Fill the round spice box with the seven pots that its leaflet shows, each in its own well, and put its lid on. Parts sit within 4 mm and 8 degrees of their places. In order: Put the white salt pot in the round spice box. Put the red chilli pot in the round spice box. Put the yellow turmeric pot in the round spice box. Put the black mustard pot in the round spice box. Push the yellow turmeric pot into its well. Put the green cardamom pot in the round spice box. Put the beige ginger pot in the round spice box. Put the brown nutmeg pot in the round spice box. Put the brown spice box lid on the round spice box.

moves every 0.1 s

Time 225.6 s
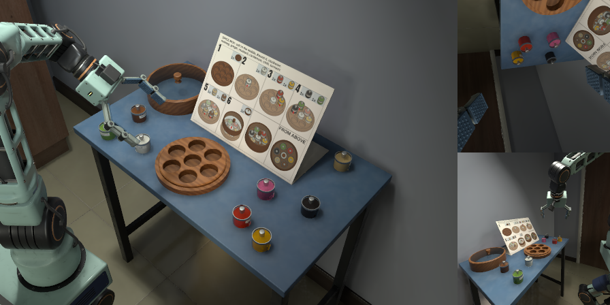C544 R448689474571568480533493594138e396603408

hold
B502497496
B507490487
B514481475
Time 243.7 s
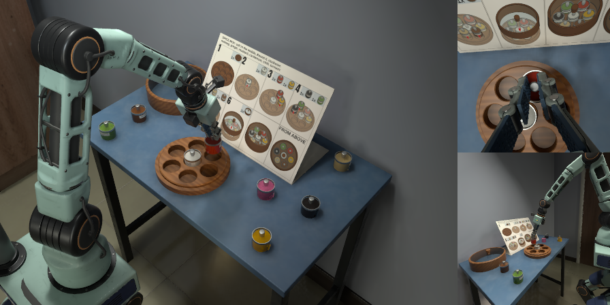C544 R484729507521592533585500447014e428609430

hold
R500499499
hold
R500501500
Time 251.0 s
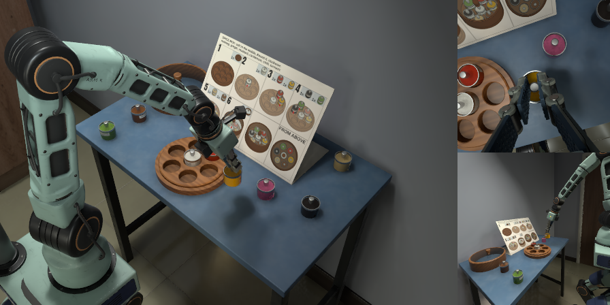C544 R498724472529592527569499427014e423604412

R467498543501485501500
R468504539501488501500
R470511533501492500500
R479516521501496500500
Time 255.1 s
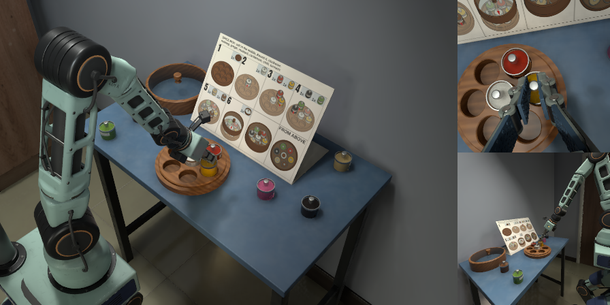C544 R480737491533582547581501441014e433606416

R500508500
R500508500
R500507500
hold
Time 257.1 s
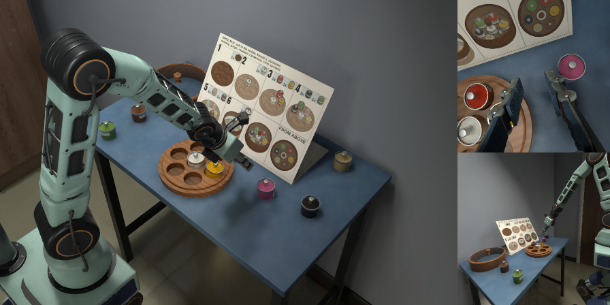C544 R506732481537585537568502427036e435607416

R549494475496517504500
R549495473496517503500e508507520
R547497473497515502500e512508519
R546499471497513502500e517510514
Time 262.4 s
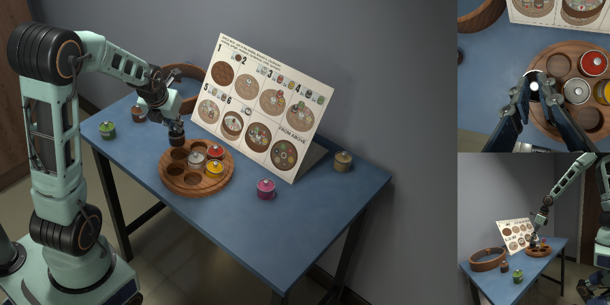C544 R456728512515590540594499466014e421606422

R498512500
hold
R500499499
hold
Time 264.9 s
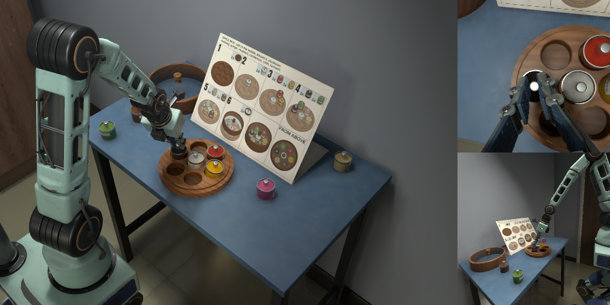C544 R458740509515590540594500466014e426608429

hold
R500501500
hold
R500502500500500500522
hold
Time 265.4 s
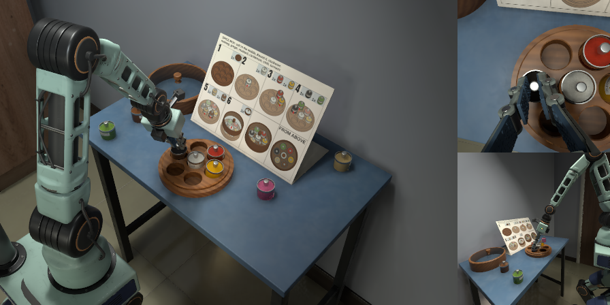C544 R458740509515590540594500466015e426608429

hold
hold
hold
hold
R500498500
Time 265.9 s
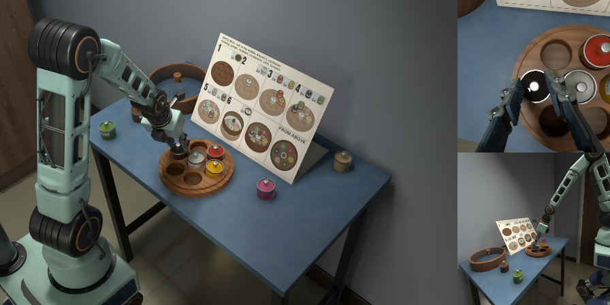C544 R458740509515590540594500466036e426608429

R499491498
R499484496
R502480492500501500500
R508479488500502500506
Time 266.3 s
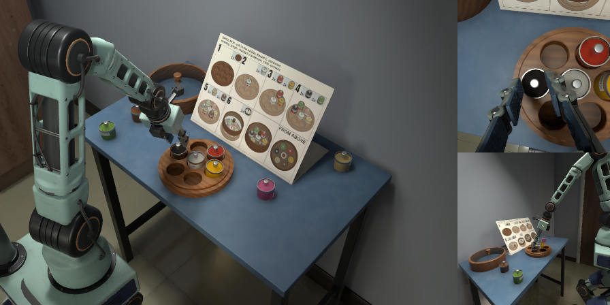C544 R458734507515590540594500465036e424606423

R518482482499505500500
R528488476499509501500
R534494473499511501500
R536497473499511500500
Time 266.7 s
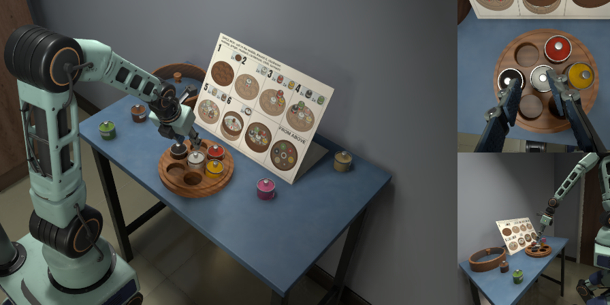C544 R467729498518591538590500457042e422605416

R533500476499510500500
R530502478499508500500
R523505485
R515506491
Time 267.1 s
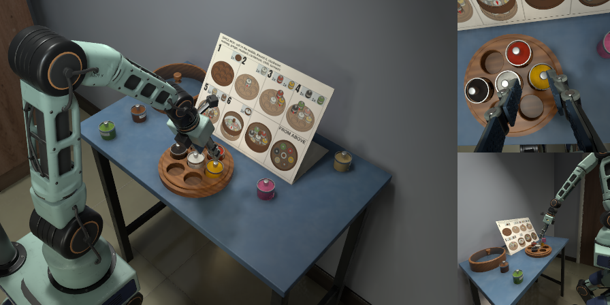C544 R481729488522591534584500445042e424605415

R508504496
hold
hold
hold
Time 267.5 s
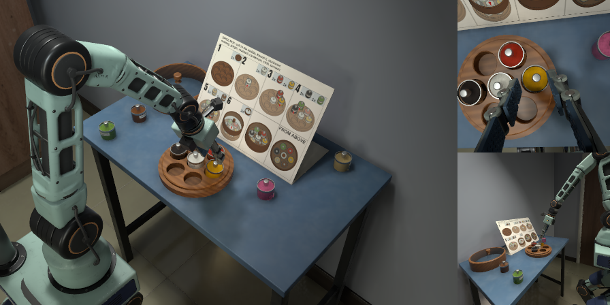C544 R483730487522591534584500445042e425605415

R503506500503500506494
R507512501506500511500
R509515503506500512500
R505515504506500510500e526508510
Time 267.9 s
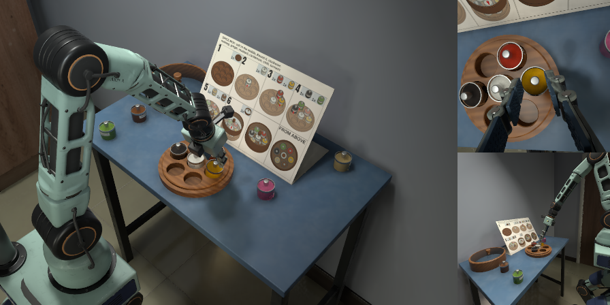C544 R486734487511591540583514445036e433607418

R503512505504500506500
R502509504
R501505502
hold
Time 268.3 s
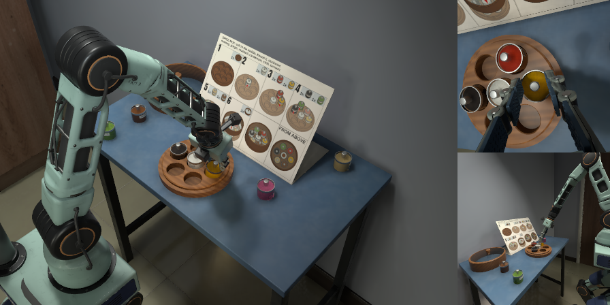C544 R486739489506590543582520446036e439609420

hold
R500499500500500500464
hold
R500500500
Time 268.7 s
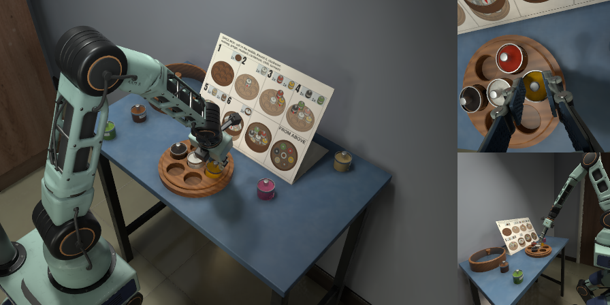C544 R486738489506590543582520446024e439609420

hold
hold
hold
hold
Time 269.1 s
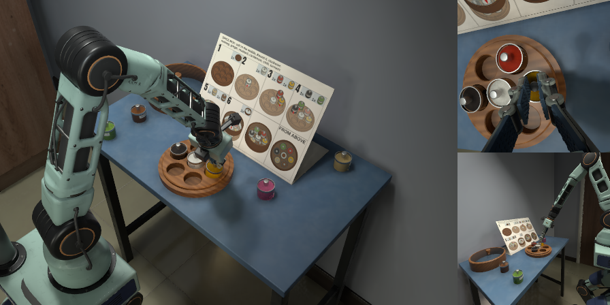C544 R486739489506590543582520446014e439609420

hold
R498501500498500497500
R497501501497500494500
R496502502496500493500
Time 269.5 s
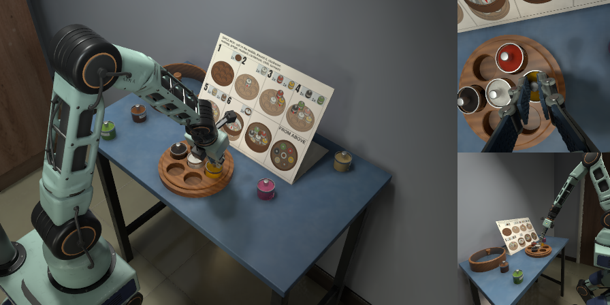C544 R486738489511591540583515446014e437608421

R496503502496500493500
R496503502496500492500
R496502502496500492500
R498502501
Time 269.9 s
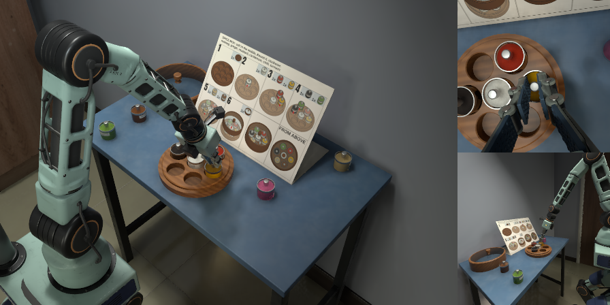C544 R484739490523591534584500445014e431608424

R499502501499500499500
R500503500
hold
hold
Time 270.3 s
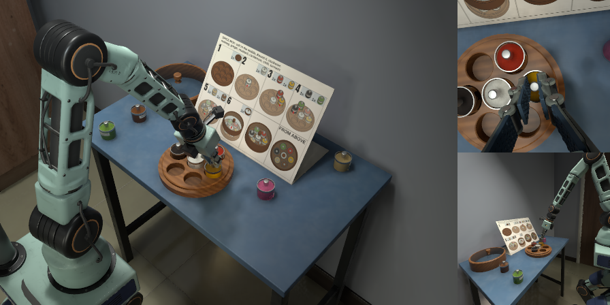C544 R484739490523591534583500445014e430608425

R500503500500500500522
hold
hold
hold
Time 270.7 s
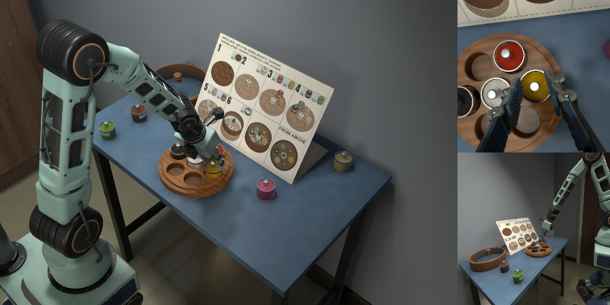C544 R484740490523591534583500445036e430608425

hold
hold
R499495500
R498486498
R494481499
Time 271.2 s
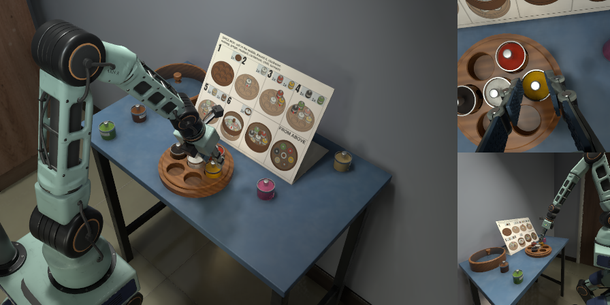C544 R484737490523591534583500445036e428607423

R489482503
R481486511500499500500
R471489519500497500500
R464491525500494500500
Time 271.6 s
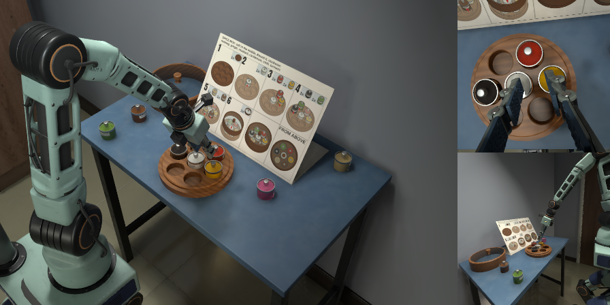C544 R475731494522591535585500447036e422605419

R459493527500491500500
R457495528500488500500
R456496527500487500500
R455497526500486501500
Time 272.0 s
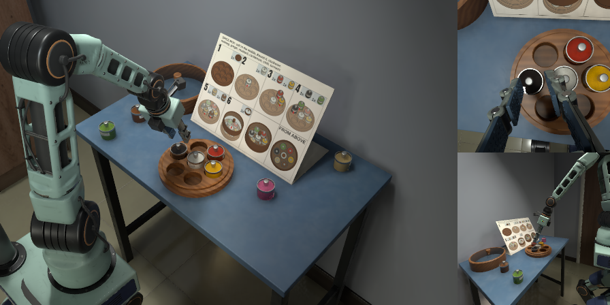C544 R457728506517591538592499461036e418605421

R454498525501486501500
R454499523501485500500
R453499523501485500500
R453500522501485501500
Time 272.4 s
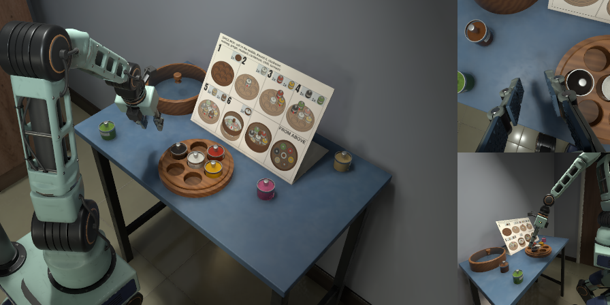C544 R437728517508591541598499482036e416606424

R453500522501486501500
R453501520500488500500
R451502520500489500500
R453505518501491501500
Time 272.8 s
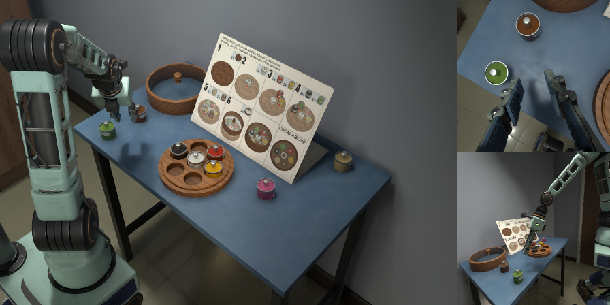C544 R416728526500591542600499501036e413608430

R457507517501494501500
R464509514500496500500
R474512512500498500500
R487510507
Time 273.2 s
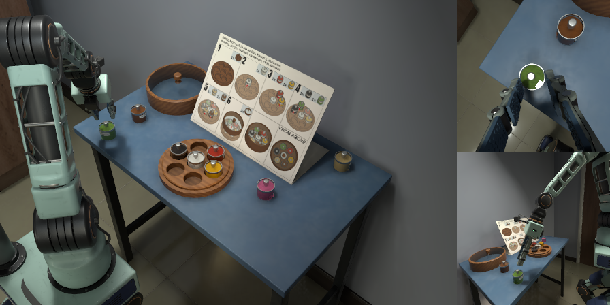C544 R401732533497591542600499507036e408611437

R495504503
hold
hold
hold
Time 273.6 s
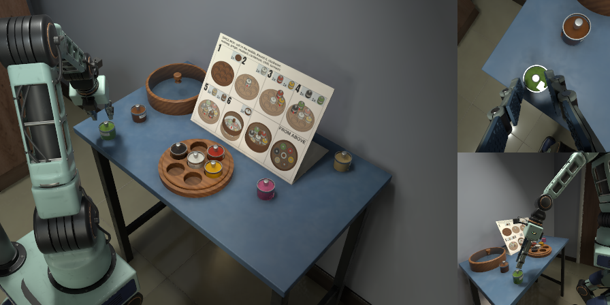C544 R399733533497591542600500507036e407611438

R501508503
R501516505
R501519506
R500515505
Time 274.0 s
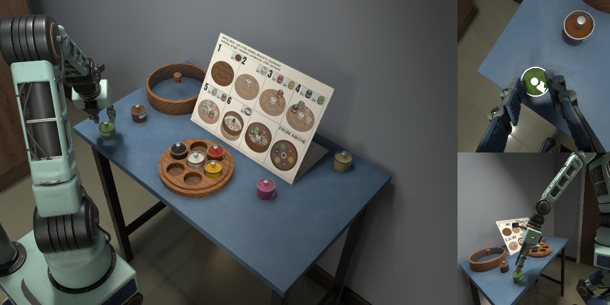C544 R400739535497591542600500507036e407613443

R500511505
R500509504
hold
hold
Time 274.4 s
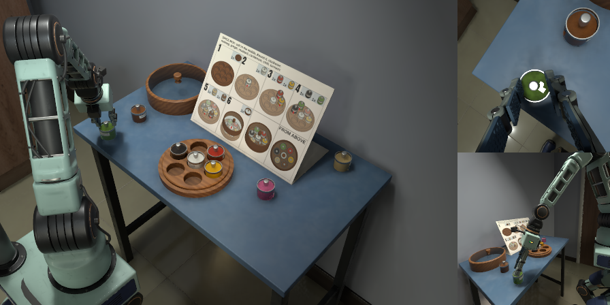C544 R400743537497591542600500507036e407615446

hold
R500500500500500500464
hold
hold
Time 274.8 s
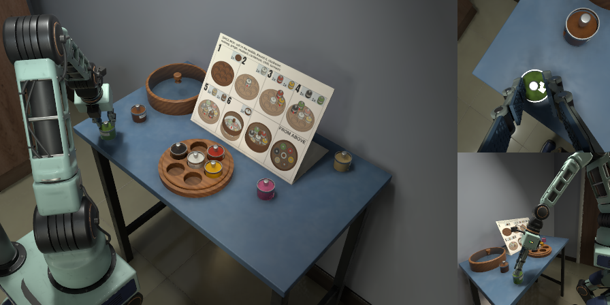C544 R400743536497591542600500507024e407615446

hold
hold
hold
hold
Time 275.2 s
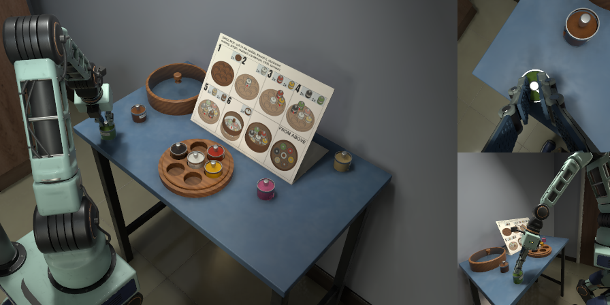C544 R400743537497591542600500507014e407615446

hold
R501490500
R505480500
R516472499500502500500e504490482
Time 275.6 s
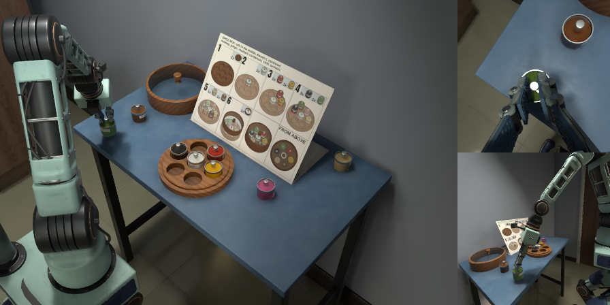C544 R401737536497591542600500507014e408614444

R528469499500505500500
R538472497500508500500
R547478494500511500500
R550485492500512500500
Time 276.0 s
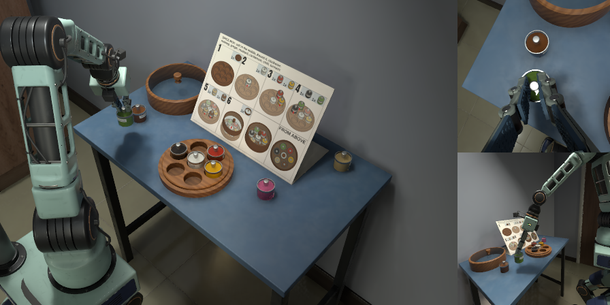C544 R419726535502591542600500494014e411610435

R552487490500513500500
R552491488500514500500
R552493486500515499500
R551495485500515499500
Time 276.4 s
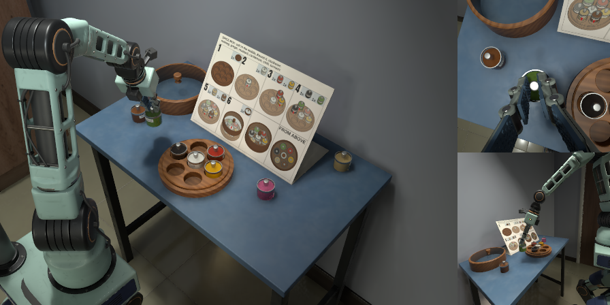C544 R442722529511591541596500473014e415608431

R551497483500514500500
R550501481500512500500
R549504479500511499500
R545509479500509499500
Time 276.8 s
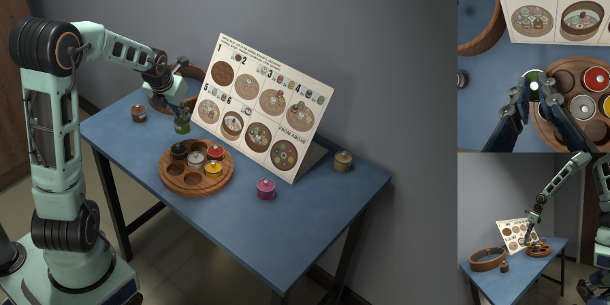C544 R463723520518590539590500456014e419608429

R536514481500505500500
R525519486
R513518493
R504511498
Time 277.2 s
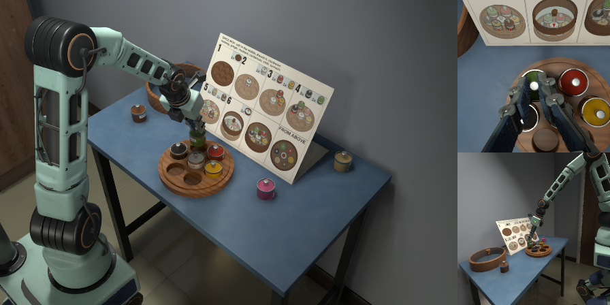C544 R472730515519591538589501454014e424609431

hold
hold
R500499500
R500500500
R500504499
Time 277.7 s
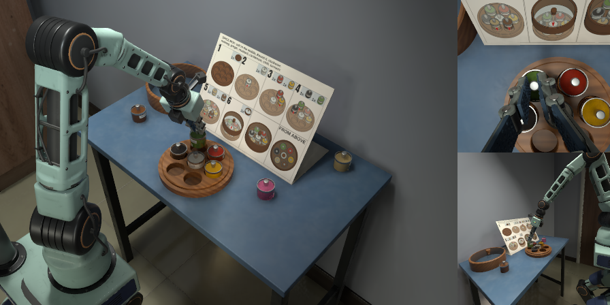C544 R472731515519590538589500454014e424609432

R500508499
R501509499
R501508500
R500508500
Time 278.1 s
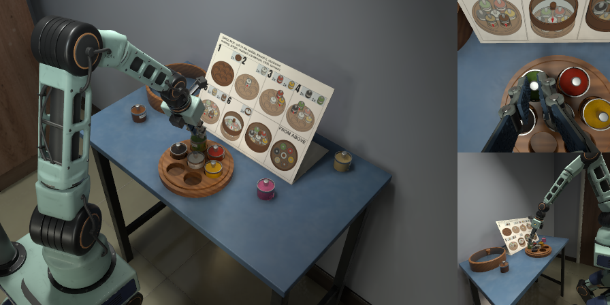C544 R473734515519591538589500454014e426610434

R500508500
R500508500
R500508500
R500508500
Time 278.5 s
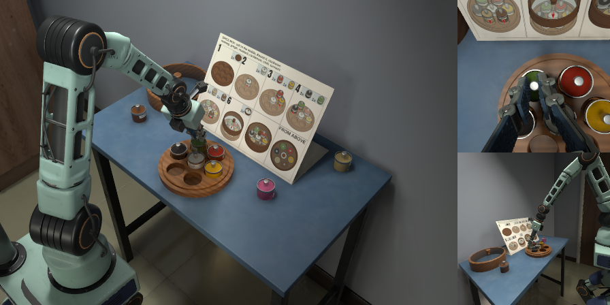C544 R472739515519591538589500454014e427611436

R500507500
hold
R500501499
hold
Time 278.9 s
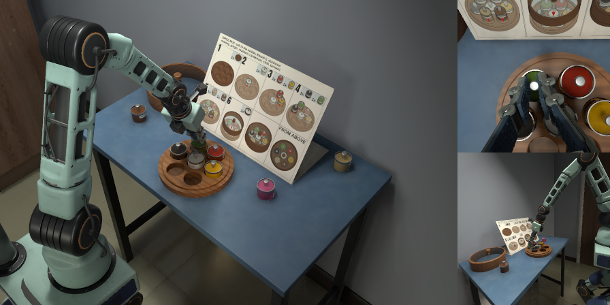C544 R472740515519590538589501454014e428612437

R500501499499500500500
hold
hold
R500501499500500500522
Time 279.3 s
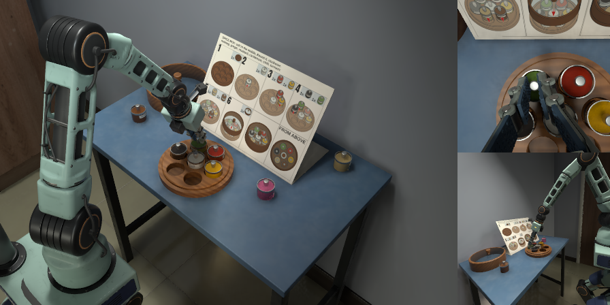C544 R472740515519590538589500454014e428612437

hold
hold
R500500501
hold
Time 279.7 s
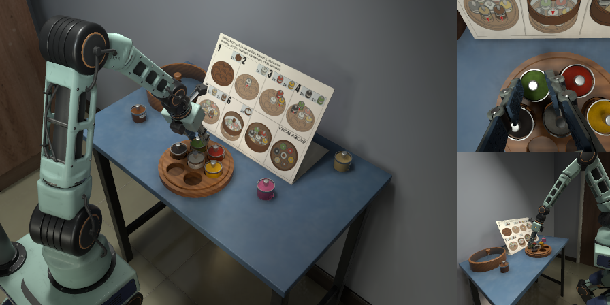C544 R472740515519591538589500454036e428612437

hold
R500498500
R499491498
R500482496
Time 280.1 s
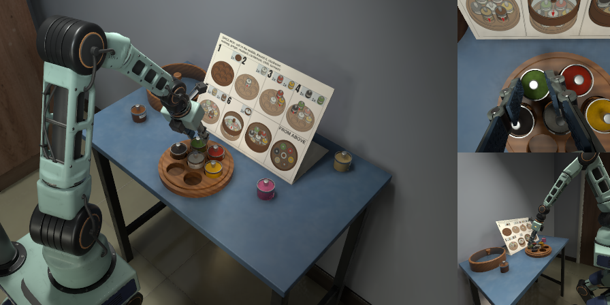C544 R472738514519591538589500454036e427611436

R507478493
R517479489
R530481483
R539482478
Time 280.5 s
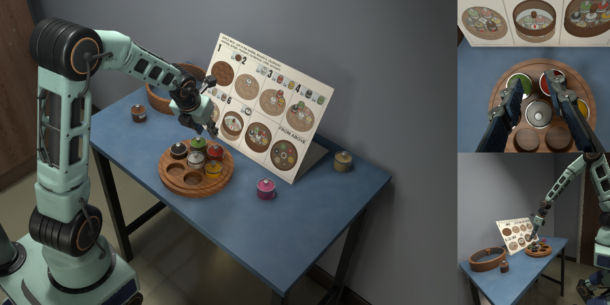C544 R481728508519591538589500454036e427608429

R544484474
R545485473500499500500
R547487472
R547488472500499499500
